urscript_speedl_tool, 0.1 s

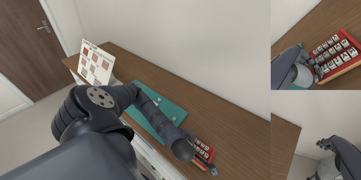R 475 181 -23, 0 100 0, 86 0 52, 96, tips 15 -12 123, 21 106 124, 4 106 125, -13 107 122, -28 104 102. L 244 601 183, 2 100 3, -67 4 -74, 2, tips 16 -34 124, 16 -58 125, 7 -45 63, -10 -42 56, -22 -42 51. Base. Head 59 47. Camera 651, 0 73 68, 100 0 0

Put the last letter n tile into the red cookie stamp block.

speedl(in_tool([0.000, 0.000, 0.000, 0.00, 0.00, 0.00]), a=5) # right
rq_move(0) # right
set_thumb([0.000, 0.000, 0.000]) # right
set_index([0.000, 0.000, 0.000]) # right
set_middle([0.000, 0.000, 0.000]) # right
set_ring([0.000, 0.000, 0.000]) # right
set_little([0.000, 0.000, 0.000]) # right
speedl(in_tool([0.000, 0.000, 0.000, 0.00, 0.00, 0.00]), a=5) # left
rq_move(255) # left
set_thumb([0.000, 0.000, 0.000]) # left
set_index([0.000, 0.000, 0.000]) # left
set_middle([0.000, 0.000, 0.000]) # left
set_ring([0.000, 0.000, 0.000]) # left
set_little([0.000, 0.000, 0.000]) # left
set_base([0.000, 0.000, 0.00])
set_head([0.00, 0.00])
